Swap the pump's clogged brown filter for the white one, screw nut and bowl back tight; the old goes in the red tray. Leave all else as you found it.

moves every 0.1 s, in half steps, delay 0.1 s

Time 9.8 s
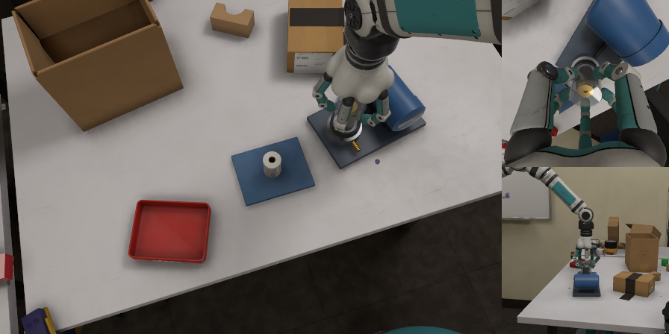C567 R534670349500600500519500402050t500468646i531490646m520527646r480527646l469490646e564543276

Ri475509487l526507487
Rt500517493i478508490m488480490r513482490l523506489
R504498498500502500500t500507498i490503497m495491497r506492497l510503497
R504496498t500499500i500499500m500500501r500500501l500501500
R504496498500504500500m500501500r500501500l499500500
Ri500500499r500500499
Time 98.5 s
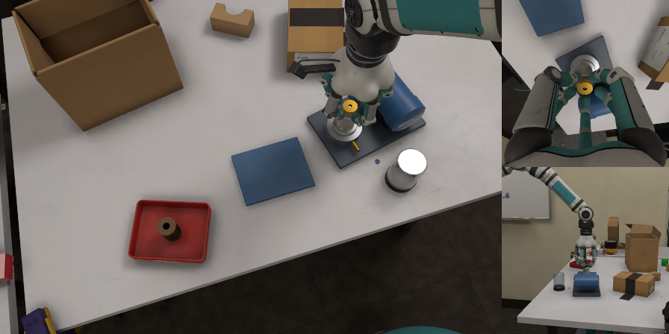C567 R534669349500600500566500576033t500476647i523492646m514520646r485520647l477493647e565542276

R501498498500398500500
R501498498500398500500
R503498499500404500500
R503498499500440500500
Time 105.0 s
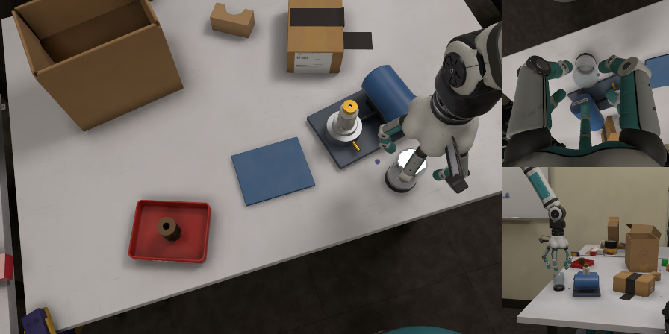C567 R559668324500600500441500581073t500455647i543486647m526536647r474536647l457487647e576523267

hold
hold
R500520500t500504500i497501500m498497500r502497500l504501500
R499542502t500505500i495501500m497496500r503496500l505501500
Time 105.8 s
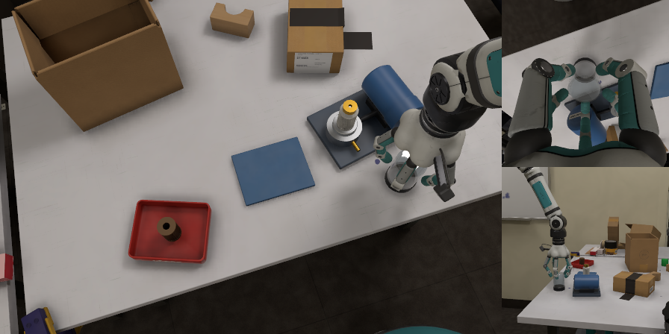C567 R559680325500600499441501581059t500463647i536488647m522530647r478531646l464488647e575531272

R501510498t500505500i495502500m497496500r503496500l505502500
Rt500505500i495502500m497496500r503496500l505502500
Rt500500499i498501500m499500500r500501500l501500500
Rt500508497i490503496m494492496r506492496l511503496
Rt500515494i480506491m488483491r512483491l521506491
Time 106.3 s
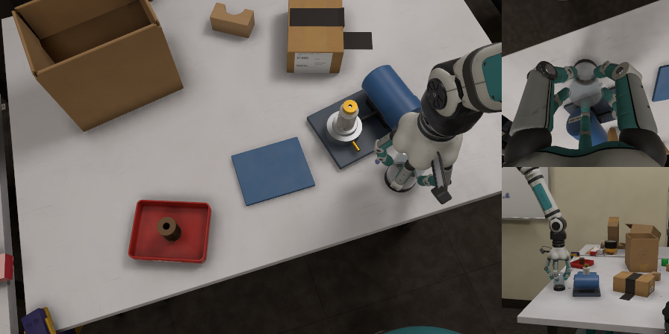C567 R559681325500600500441500581054t500466647i533490647m520528647r479529647l467489647e574532273

Rt500521491i473508486m483477486r517477486l528509485
Ri474508487m484478487l527509486
Rt500519491r516478487
hold
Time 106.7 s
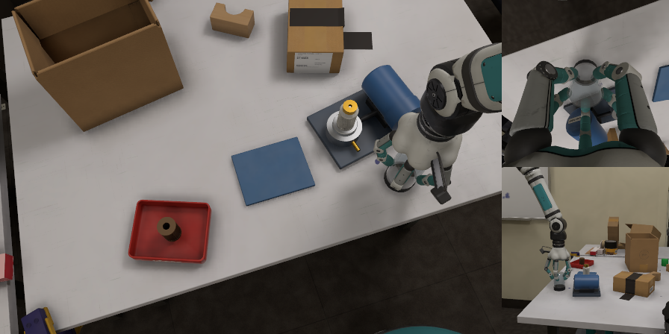C567 R559681325500600500441500581050t500468646i531490646m520527646r481527646l469490646e574532273

hold
R501476498502478501500
R501452498502454501500
R500432500500428500500
R497424505500408500500
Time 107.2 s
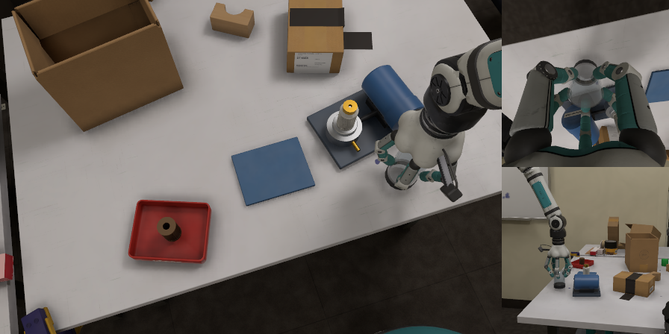C567 R559675325500600500425500566050t500468646i531490646m520527646r481527646l469490646e576526269

R489418512500398500500
R483418518500396500500
R473422525500394500500
R466428533500394500500
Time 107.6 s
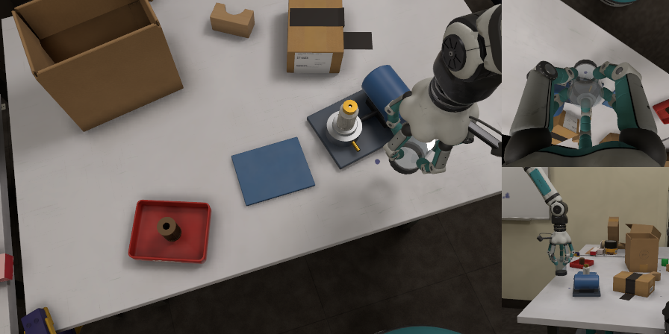C567 R556658328500600500400500497050t500468646i531490646m520527646r481527646l469490646e576518262

R457438543500396500500
R452450550500396500500
R448464552500396500500
R445476552500396500500
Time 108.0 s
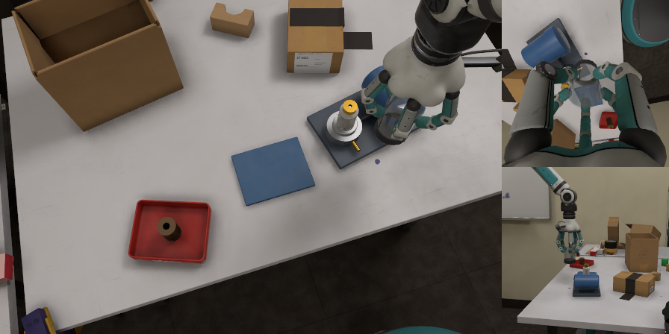C567 R546646337500600500431500428050t500468646i531490646m520527646r481527646l469490646e573520263

R450488549500396500500
R458500541500400500500
R470510530502418501500m483479487r515477488
R479518520502440501500
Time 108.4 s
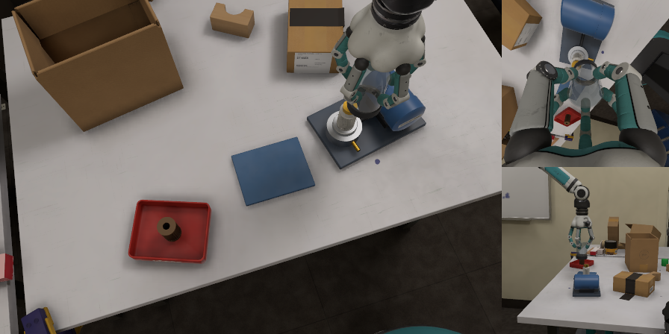C567 R536645347501600499498499400050t500468646i531490646m520527646r481527646l469490646e568528268

R491520510502468501500
R498516503
R503508499
hold
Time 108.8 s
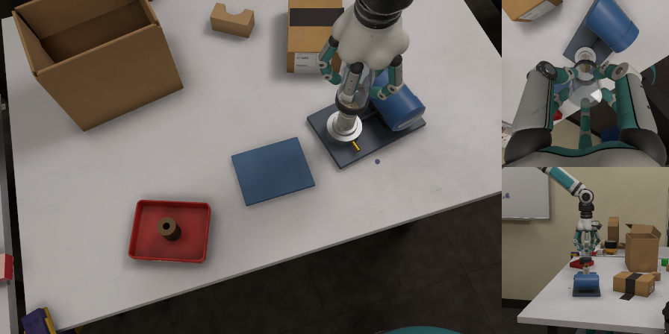C567 R533649349500600500518500402050t500468646i531490646m520527646r480527646l469490646e567531270

hold
hold
R503516499
R503536499
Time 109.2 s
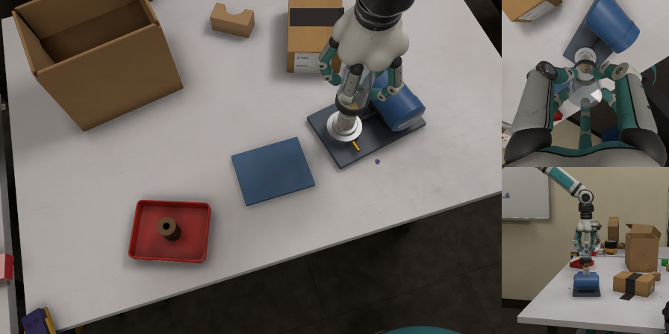C567 R534650349500600500518500402050t500468646i531490646m520527646r480527646l469490646e567532270

R503556499
R503562499
R502558497
R501546498
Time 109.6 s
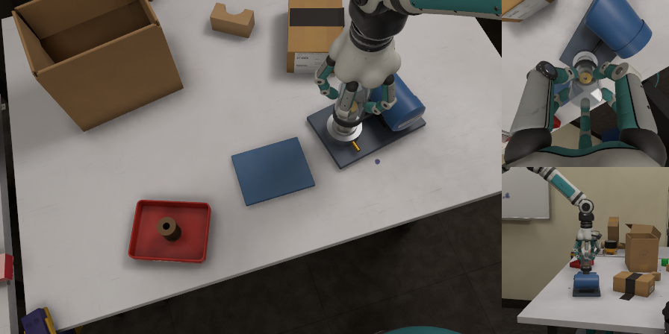C567 R534663349500600500518500402050t500468646i531490646m520527646r480527646l469490646e565539274

R501532498
R503520499500504500500
R503510499500512500500
R504508498502520501500
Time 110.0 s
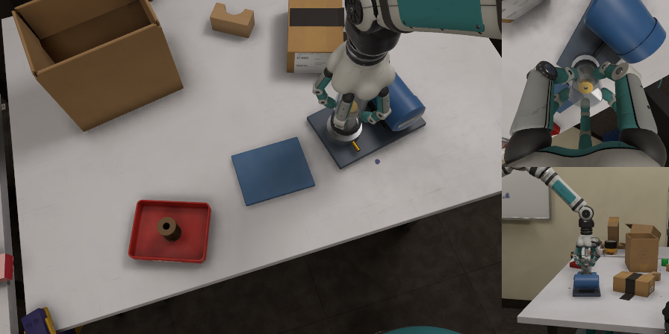C567 R534668349500600500514500401050t500468646i531490646m520527646r480527646l469490646e564542276

R502508497502528501500
R501506498500540500500
R501504498500566500500
R503500499500592500500
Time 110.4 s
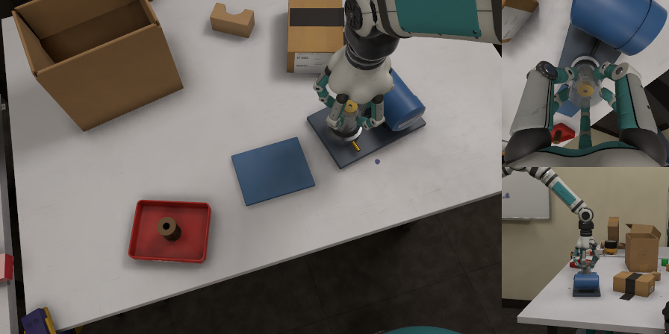C567 R534670349500600500482500402050t500468646i531490646m520527646r480527646l469490646e564543276

R504500498500606500500
R504500498500610500500
R504500498500610500500t500518492i475508487m483479487r516478487l526509486
R502500497500608500500
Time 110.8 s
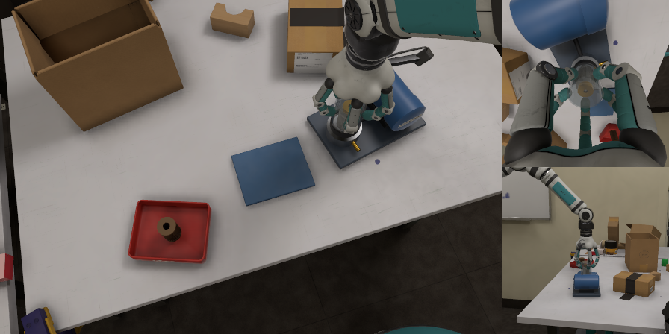C567 R534670349500600500417500444050t500468646i531490646m520527646r480527646l469490646e564543276

R502500497500608500500
R502500497500610500500
R502500497500610500500
R501500498500608500500
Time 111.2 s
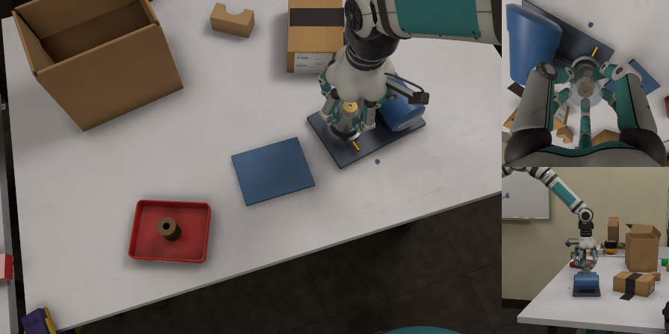C567 R534670349500600500402500521050t500468646i531490646m520527646r480527646l469490646e564543276

R501500498499608502500
R501500498499610502500
R501500498500610500500
R501500498500608500500
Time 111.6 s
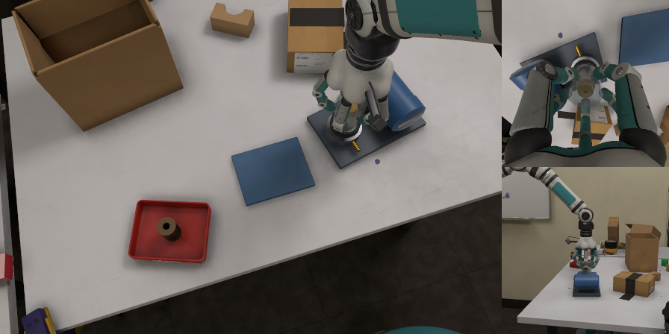C567 R534670349500600500447500585050t500468646i531490646m520527646r480527646l469490646e564543276

R501500498500608500500
R501500498500610500500
R501500498500610500500
R501500498502608501500
